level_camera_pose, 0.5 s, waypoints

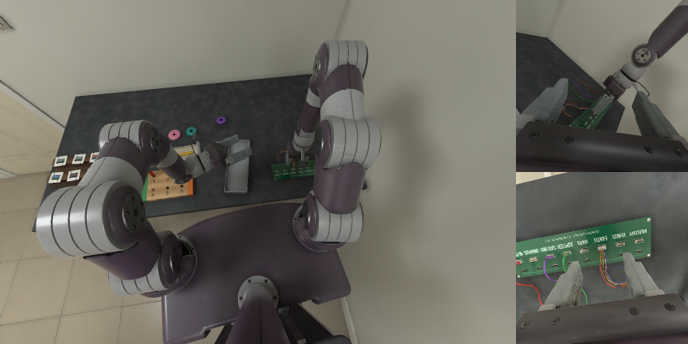R 163 771 414, 0 100 -1, -99 0 -13, 60. L -59 616 393, 86 7 51, 49 -41 -77, 94. Camera 862, 0 91 42, 100 0 0
R541693353500600499401500487060 L485654348586507551549459423094

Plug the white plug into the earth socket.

R541690354500600498401500487060
